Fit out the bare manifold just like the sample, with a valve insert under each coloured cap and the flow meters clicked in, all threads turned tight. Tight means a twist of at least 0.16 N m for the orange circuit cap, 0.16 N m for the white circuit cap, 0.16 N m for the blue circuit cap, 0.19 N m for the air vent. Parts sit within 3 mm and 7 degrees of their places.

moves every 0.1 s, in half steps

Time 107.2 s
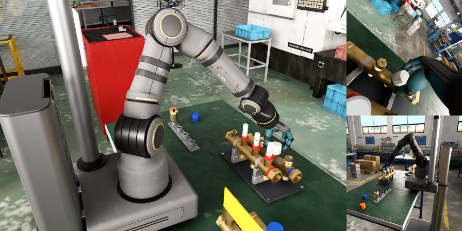C527 R578631440498600499594502533044t512510604i520567605m505568605e496533425

R506490504503380497500
R503496503502366499500
R500498500503354501500e584546505
R499500498501350502500
R497502497501348504500
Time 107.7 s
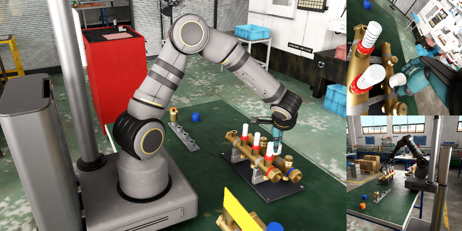C527 R579629441502600499529500596044t512511604i520567605m505568605e509537421

R496504495500348504500
R495504493500350504500e584586510
R495504493500354504500e572588514
R496502495500370504500e556582516
R497502497499392503500
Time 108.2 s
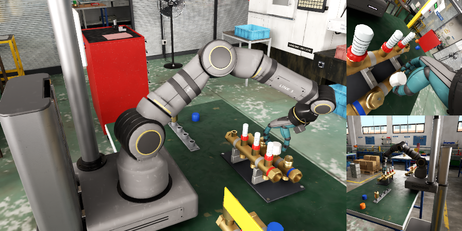C527 R578629441501600500431501572044t512511604i520567605m505568605e525554423

R499502498501432502500
R499500498500466500500
hold
hold
hold
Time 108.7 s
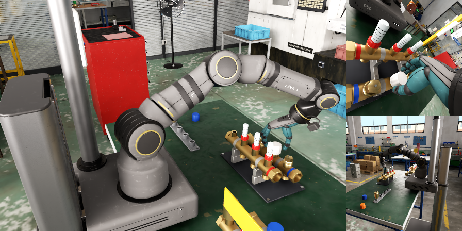C527 R578630440501600500413500549044t512511604i520567605m505568605e528559424

hold
hold
hold
R497500499
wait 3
Rt500503500i500497500m501498500
Rt500505500i500495500m501496500
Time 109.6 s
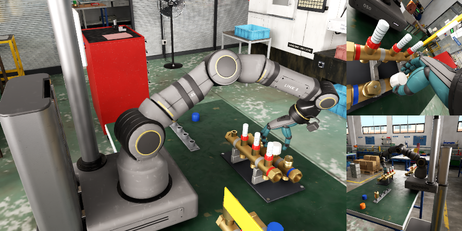C527 R578630440501600500413500549043t512512604i520567605m505568605e528558424

Ri500495500m500496500
Rt500504500i500495500m500496500
Rt500499500i500495500m500496500
R500500500500502500500i500495500m500496500
Ri500495500m500496501
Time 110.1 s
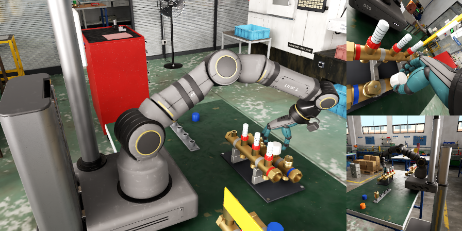C527 R578630440501600500413500549034t512514605i520559605m505561605e528558424

R502498499500506500500i500495500m500496501
R502498499500530500500i500501500m500495500
R502500499500560500500i500501500m500494500
R502500499500596500500m500494500
R502500499500624500500t501509499i499494499m500496498e451430490
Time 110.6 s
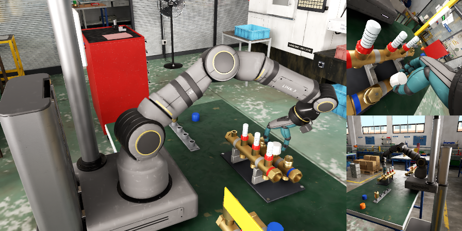C527 R578630441501600500430501571032t512513605i520558605m506556606e526554422

R502498499500640500500t502518497i499490498m499493497
R503498497502648499500t503526493i498487496m499489494
R503498497502650499500
R501498497502650499500t503526493i498487496m500488495e409432493
R501498497501650502500
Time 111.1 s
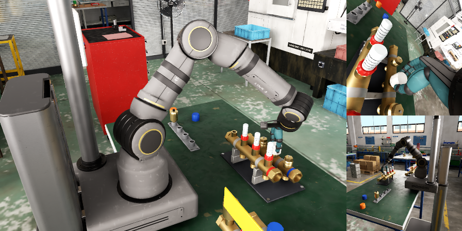C527 R579630441501600500526500597027t512516604i520556605m505555605e511538420

R499498496501648502500
R499498496500634500500
R497498497500618500500
R497502497498606501500e442504560
R497504497498602501500
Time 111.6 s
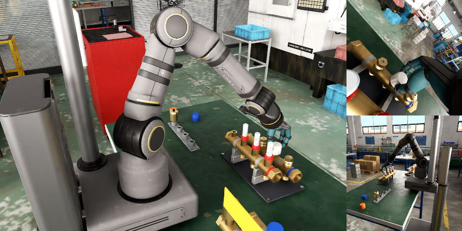C527 R579630440498600500593502536027t511517604i520557606m506557605e496532423

R497502499497600499500t504523493i498485495m498485494
R498498501497600497500
R498496501497606497500t502524493i498485496m499487495
R499496503497614497500
R499496503497626497500e477690598
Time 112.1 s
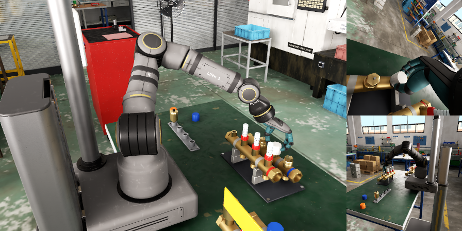C527 R579630440499600502593502463027t513517604i520557606m505556605e480557456

R498498501496636500500
R496498501496646500500
R496498500496650501500e598588502
R496498500496640501500
R496498500496620501500
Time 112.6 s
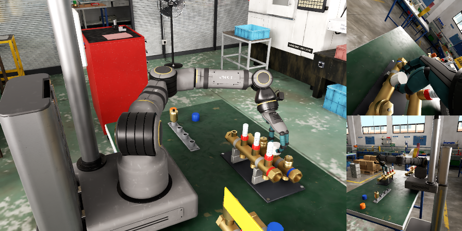C527 R578630440501600502518502402027t510517604i520557606m505557605e492582462

R498498501497586503500
R498498501t505524493
R498498501499520503500
hold
hold
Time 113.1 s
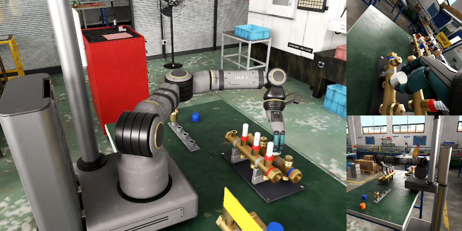C527 R578630440501600500480500402027t512517604i521557606m505557605e502583459

hold
Rt503518496i498490497m500491497
Rt501505499i499497499m500497499
Rt500499500i500501500m500501500
R500498500501496502500t500499500i500501500m500501500
R500498500501472502500t500498500i500501500m500502500
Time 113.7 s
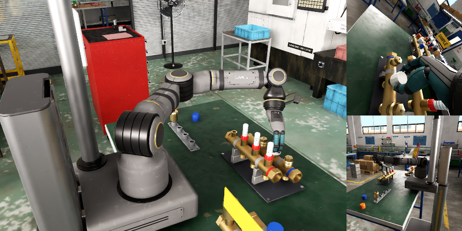C527 R578630440500600500482500402031t512515604i520559606m506559606e502583459

R502500499500442500500t500498500i500502500m500502500e445498520
R502500499500404500500t500495499i500507499m500506499
R502500499500376500500t500495500i500510499m500508499e391474524
R502498499500358500500t500497500
R501498497499352498500t501499500i500503500e405416495
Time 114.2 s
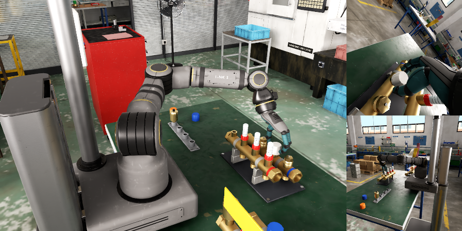C527 R578630441499600501555502416045t512510604i520569605m506567605e486579463

R500498496499356498500i500499500
R500500496499362496500
R500500496499374496500
R499502496499388498500
R499502496499396498500
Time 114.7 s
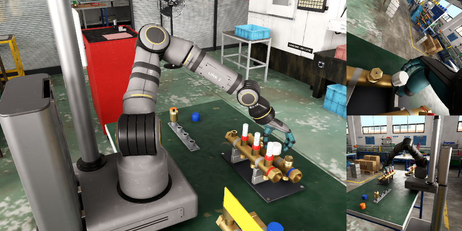C527 R578631440498600500600502493045t513511604i520568605m506568605e484547448

R500496500499398498500e590384311
R504486500500398496500
R505482502502398495500
R505488502503388497500
R503494503504372499500e564524487
